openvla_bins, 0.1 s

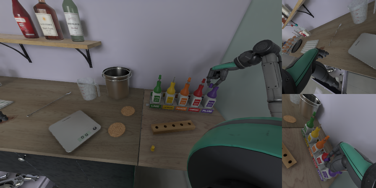R 385 -52 544, -7 83 55, -52 -50 69, 2, tips 15 34 124, 16 59 125, 7 45 63, -10 42 56, -22 41 51. L -492 122 341, -6 83 55, 58 48 -66, 96, tips 15 12 123, 21 -106 124, 4 -106 125, -13 -107 122, -28 -104 102. Base. Head -36 29. Camera 474, 6 -83 -56

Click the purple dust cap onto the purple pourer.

142 117 132 127 139 136 0 128 128 128 128 128 128 128 128 128 128 128 128 128 128 128 128 128 128 128 128 128 255 128 128 128 128 128 128 128 128 128 128 128 128 128 128 128 128 128 128 128 128
